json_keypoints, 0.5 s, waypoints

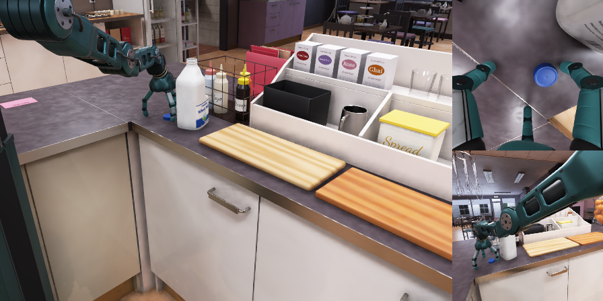R 295 598 915, 0 0 -100, -56 -83 0, 122, tips 0 -69 153, 60 35 153, -60 34 153. Camera 313 -793 1430, 15 88 -44, 99 -15 2
{"arm": {"points": [295.5, 597.4, 1034.9, 335.2, 656.1, 915.0, 255.7, 539.0, 914.9], "thumb": [0.0, -69.2, 152.8], "index": [59.9, 34.6, 152.8], "middle": [-59.6, 34.4, 152.9]}}

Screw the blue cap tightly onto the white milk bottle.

{"arm": {"points": [295.3, 597.3, 1029.8, 326.8, 643.2, 909.8, 264.0, 551.3, 909.8], "thumb": [0.0, -55.3, 152.9], "index": [45.2, 26.5, 152.2], "middle": [-44.4, 26.0, 152.4]}}
